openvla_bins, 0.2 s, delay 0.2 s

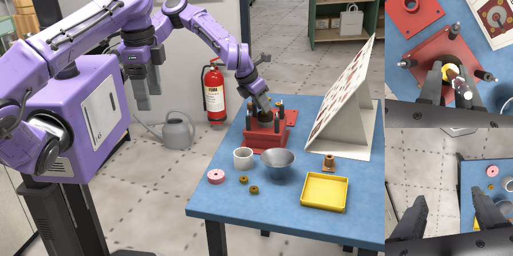R -93 -68 827, 11 86 49, 22 -51 83, 66. L 231 -71 1224, 48 66 58, 41 41 -81, 23. Base. Camera 710, -11 -86 -50

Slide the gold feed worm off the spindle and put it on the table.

128 128 128 128 128 128 178 125 104 114 128 128 128 0 128 128 128
